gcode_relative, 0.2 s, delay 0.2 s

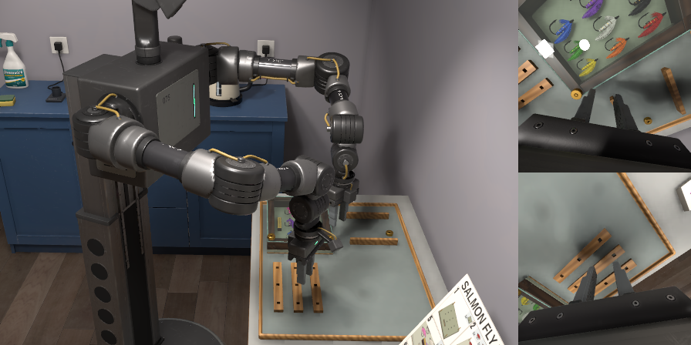R 537 -113 913, 0 0 -100, -12 -99 0, 31. L 540 172 908, -1 -1 -100, 40 92 -1, 34. Base. Camera 872 -1244 1850, -33 81 -48, 92 39 1

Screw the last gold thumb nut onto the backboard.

T2 G91 G1 X25.3 Y18.8 Z0.3 A0.0 B0.1 C21.2 S33.6
